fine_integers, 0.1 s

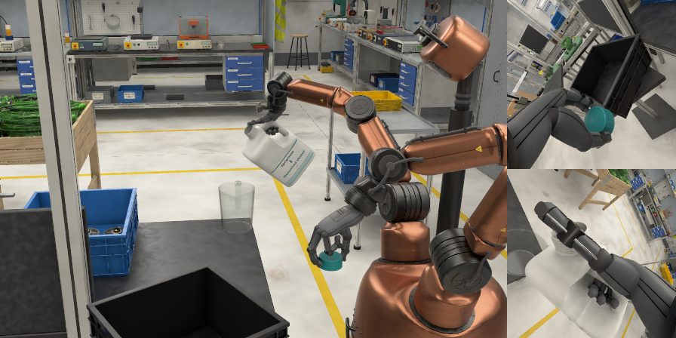R 332 -682 328, -12 19 -97, 27 -94 -21, 6, tips 103 4 28, 22 20 68, 4 24 70, -10 29 61. L 349 259 356, -1 0 -100, -98 -18 1, 40, tips 13 -12 104, 20 -65 105, 5 -65 105, -8 -36 47. Camera 614 1250 897, -11 -94 -33, -99 11 0
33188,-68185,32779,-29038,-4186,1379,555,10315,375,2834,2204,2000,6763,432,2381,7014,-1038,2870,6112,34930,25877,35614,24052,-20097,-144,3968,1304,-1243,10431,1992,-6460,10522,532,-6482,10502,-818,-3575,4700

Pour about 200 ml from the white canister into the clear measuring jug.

33179,-68256,32728,-29306,-4133,2090,669,10325,333,2823,2120,2288,7285,432,2378,7000,-1024,2771,5022,34888,26095,35639,24040,-20096,-108,2467,1601,-4550,9425,1822,-4697,10131,432,-4806,10016,-816,-3579,4692
